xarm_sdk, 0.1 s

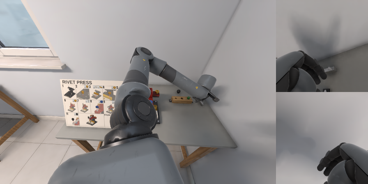R 427 -219 780, 3 0 -100, 70 -72 2, 34, tips 17 22 123, 26 72 125, 6 72 124, -13 40 67. L 594 422 869, -5 16 -99, -96 -27 1, 30, tips 17 -24 123, 26 -71 125, 6 -70 124, -13 -40 67. Base. Head 77 42. Camera 69 82 1343, 17 73 -66, 97 -23 0
right.set_servo_cartesian([427.0, -218.7, 779.8, 178.7, -0.9, 44.3])
right.set_gripper_position(298)
right.move_thumb(16.5, 21.8, 123.3)
right.move_index(25.8, 72.0, 124.9)
right.move_middle(5.6, 71.9, 124.4)
right.move_ring(-13.1, 40.2, 66.8)
left.set_servo_cartesian([594.2, 421.9, 868.5, 179.5, 9.7, -74.7])
left.set_gripper_position(262)
left.move_thumb(16.9, -24.4, 123.2)
left.move_index(25.7, -70.7, 124.5)
left.move_middle(5.6, -70.3, 124.2)
left.move_ring(-13.1, -40.3, 66.9)
base.move(0.0, 0.0, 0.0)
head.move(76.8, 41.5)

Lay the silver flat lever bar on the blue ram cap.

right.set_servo_cartesian([427.0, -218.7, 779.7, 178.7, -0.9, 44.3])
right.set_gripper_position(301)
right.move_thumb(16.7, 21.9, 123.3)
right.move_index(25.5, 71.9, 124.9)
right.move_middle(5.6, 71.8, 124.4)
right.move_ring(-13.2, 40.3, 66.3)
left.set_servo_cartesian([611.1, 447.9, 865.8, 179.5, 7.2, -81.7])
left.set_gripper_position(212)
left.move_thumb(17.5, -31.2, 121.7)
left.move_index(25.3, -67.7, 124.1)
left.move_middle(5.6, -67.8, 123.2)
left.move_ring(-13.1, -40.3, 65.9)
